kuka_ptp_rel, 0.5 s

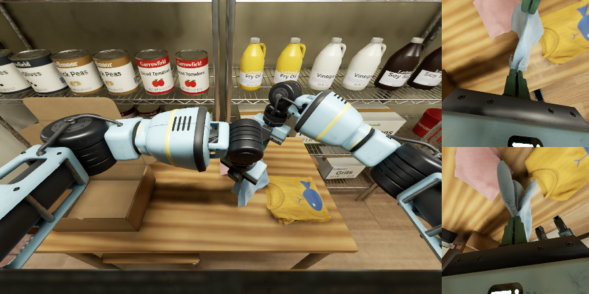R joints 81 26 -66 78 -97 96 84, 520 -131 1017, -10 21 -97, -58 -80 -12, 2. L joints 93 7 -91 100 66 -87 56, 420 -61 1012, 30 -6 -95, -59 -80 -13, 3. Torso joints 509. Base. Head 0 44. Camera 106 0 1438, 72 0 -69, 0 -100 0

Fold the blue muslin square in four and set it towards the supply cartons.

R: PTP_REL {A1 1.70, A2 -2.37, A3 -3.25, A4 -2.51, A5 0.13, A6 4.78, A7 -11.98}
R: GRIP(0.8)
L: PTP_REL {A1 -2.68, A2 -5.84, A3 1.55, A4 -2.67, A5 -1.50, A6 -2.65, A7 16.76}
L: GRIP(4.8)
